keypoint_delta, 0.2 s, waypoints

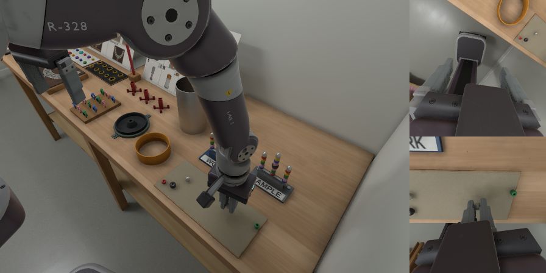R 55 541 313, 1 100 0, 86 -1 -50, 12. L -320 299 448, 0 100 0, 93 0 -37, 94. Base. Camera 592, -1 70 71, 100 1 0

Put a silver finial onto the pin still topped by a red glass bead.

R494438571501500491498500508 L500500500500500501500501501 B500500500
